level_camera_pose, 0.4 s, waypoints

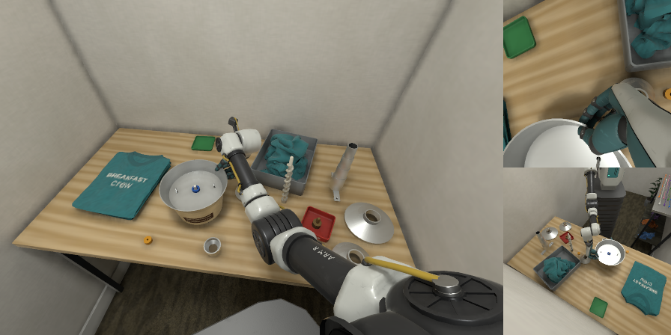R -127 611 581, -81 59 -8, 46 70 55, 0, tips 16 40 122, 20 54 124, 4 57 124, -13 56 121, -28 56 109. Base. Head -23 46. Camera 751, 0 72 70, 100 0 0
R468653395419559492546570555000t500500500i500500500m500500500r500500500l500500500 B500500500 E500500

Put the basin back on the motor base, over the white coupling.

R468653395419558491545571554003t499499500i498502500m501502500r500502500l500502500
